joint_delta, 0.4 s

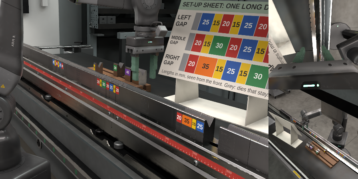R joints 48 20 76 0 84 68, 317 -382 113, 0 -1 -100, -90 43 0, 55. Torso joints 349. Base. Camera -598 -863 339, 84 47 -25, 50 -87 3

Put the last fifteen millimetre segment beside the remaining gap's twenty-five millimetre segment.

R372466542504493630500
